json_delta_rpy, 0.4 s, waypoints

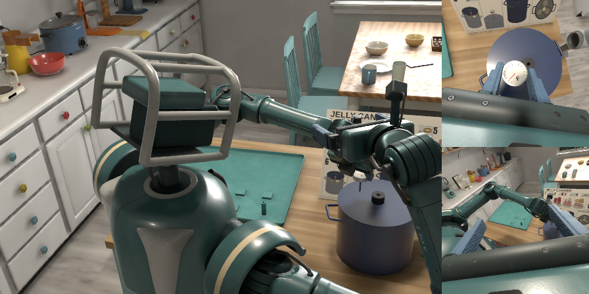R 291 -204 1454, 45 86 -24, 89 -46 1, 110. L 571 -42 1142, 57 10 -82, 17 -99 0, 40. Base. Camera -345 -677 1876, 51 69 -51, 78 -63 -8

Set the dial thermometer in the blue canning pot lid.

{"right": {"position": {"x": 0.0, "y": -0.2, "z": 0.0}}, "left": {"position": {"x": 39.0, "y": -28.6, "z": -3.8}, "rotation": {"roll": -0.1, "pitch": -0.1, "yaw": -0.1}, "grip": 0.27}}
